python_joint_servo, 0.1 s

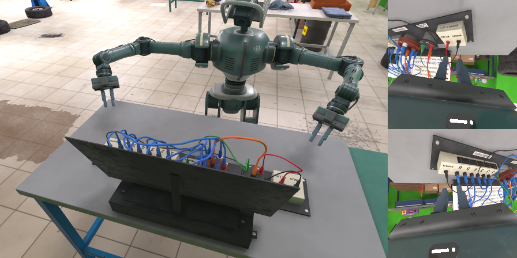R joints 90 99 -82 78 118 -64 -45, 429 -616 204, 66 23 -72, -33 94 0, 22. L joints 94 58 -90 90 101 -48 -13, 605 243 196, 53 -48 -70, 66 75 0, 22. Torso joints 433. Base. Camera 1252 -186 779, -76 -4 -65, -6 100 1
right.servo_j([1.568, 1.726, -1.438, 1.364, 2.065, -1.115, -0.791])
right.gripper.move(0.022)
left.servo_j([1.635, 1.020, -1.574, 1.575, 1.770, -0.841, -0.227])
left.gripper.move(0.022)
torso.move(0.433)
base.move(0.000, 0.000, 0.000)

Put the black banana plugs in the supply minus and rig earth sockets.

right.servo_j([1.600, 1.737, -1.457, 1.372, 2.060, -1.131, -0.788])
left.servo_j([1.638, 1.033, -1.573, 1.593, 1.770, -0.846, -0.223])
torso.move(0.435)
